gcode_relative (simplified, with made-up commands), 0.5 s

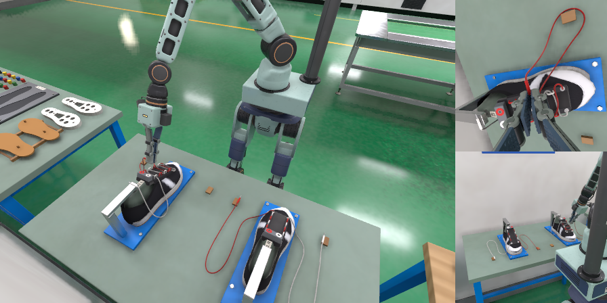R 529 -250 141, 44 0 -90, -90 -2 -44, 4. Base. Camera 892 206 698, -64 -30 -71, -44 90 2

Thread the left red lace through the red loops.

G91 G1 X3.0 Y18.8 Z-6.3 A0.7 B-0.3 C-2.0 S0.0
